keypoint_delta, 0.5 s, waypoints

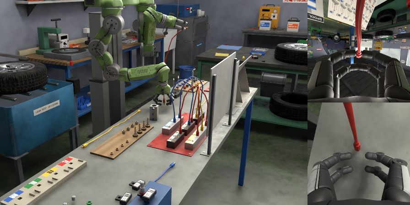R 72 709 1967, 8 96 26, 99 -5 -10, 27, tips 19 -21 131, 18 22 131, -18 22 131, -18 -22 130. L 210 233 2107, 91 31 27, -28 0 96, 9, tips 18 12 131, 18 -13 130, -18 -5 130, -18 5 130. Base. Camera 720, 0 34 94, 100 -1 0

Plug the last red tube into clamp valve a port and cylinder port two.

R500503517506500499497500500t500499500i500500500m500500500r500500500 L499500501502499491497499508t500482488i501530474m500528476r500473477 B500500500
